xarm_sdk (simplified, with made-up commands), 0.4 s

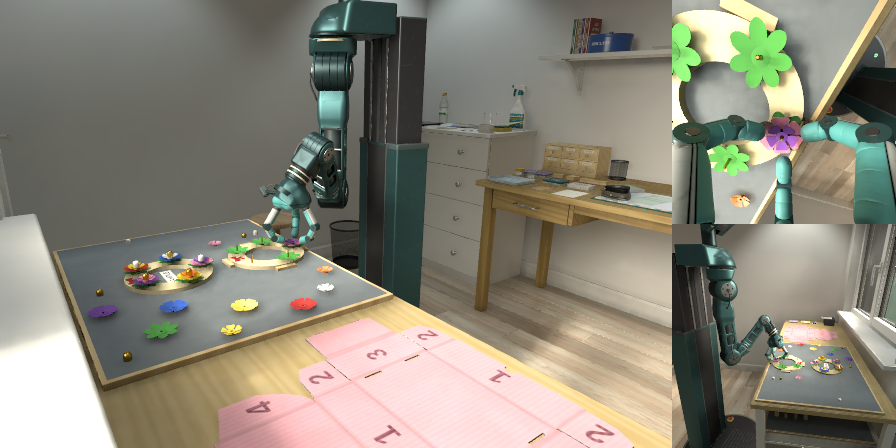R 276 189 36, 0 0 -100, -100 -5 0, 43, tips 0 -31 136, 25 15 136, -25 14 136. Base. Camera 660 1282 416, -40 -87 -28, -91 42 0
arm.set_servo_cartesian([276.0, 188.5, 36.0, -179.9, 0.2, -87.0])
arm.set_gripper_position(246)
arm.move_thumb(0.0, -31.4, 136.4)
arm.move_index(25.3, 14.6, 136.3)
arm.move_middle(-24.8, 14.3, 136.2)
base.move(0.0, 0.0, 0.0)

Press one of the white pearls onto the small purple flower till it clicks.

arm.set_servo_cartesian([284.4, 183.4, 44.9, -179.9, 0.2, -87.5])
arm.set_gripper_position(261)
arm.move_thumb(0.0, -30.5, 136.5)
arm.move_index(26.7, 15.8, 136.3)
arm.move_middle(-26.2, 15.5, 136.2)
